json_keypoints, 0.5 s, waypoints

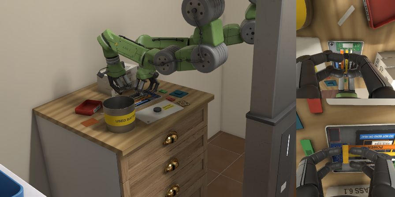R 507 58 905, 0 0 -100, 12 99 0, 16, tips 18 -16 130, 18 16 130, -18 16 130, -18 -16 130. L 521 215 971, -2 -13 -99, 99 -14 0, 0, tips 0 0 147, 18 -11 108, -18 -11 108, -18 11 108. Base. Camera -632 1231 1628, 63 -65 -41, -74 -67 -6
{"right": {"points": [506.8, 58.6, 1024.9, 504.8, 40.4, 904.9, 509.3, 76.5, 904.9], "thumb": [18.5, -16.1, 130.0], "index": [18.4, 16.3, 130.0], "middle": [-18.4, 16.4, 130.3], "ring": [-18.4, -16.4, 130.3]}, "left": {"points": [523.5, 231.3, 1090.2, 531.0, 213.7, 971.3, 511.2, 216.5, 971.3], "thumb": [0.0, 0.1, 146.8], "index": [18.4, -11.4, 108.2], "middle": [-18.4, -11.2, 108.5], "ring": [-18.4, 11.3, 108.1]}, "base": [0.0, 0.0, 0.000]}

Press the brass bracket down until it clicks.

{"right": {"points": [505.7, 61.3, 1032.1, 505.1, 53.8, 911.0, 509.5, 90.1, 914.2], "thumb": [18.4, -16.2, 130.0], "index": [18.4, 15.9, 129.9], "middle": [-18.4, 15.8, 130.2], "ring": [-18.4, -15.8, 130.1]}, "left": {"points": [523.5, 231.2, 1090.1, 531.1, 213.7, 971.2, 511.3, 216.4, 971.3], "thumb": [0.0, 0.2, 147.0], "index": [18.4, -12.1, 108.9], "middle": [-18.4, -11.3, 108.6], "ring": [-18.4, 11.5, 107.9]}, "base": [0.0, -0.1, 0.000]}
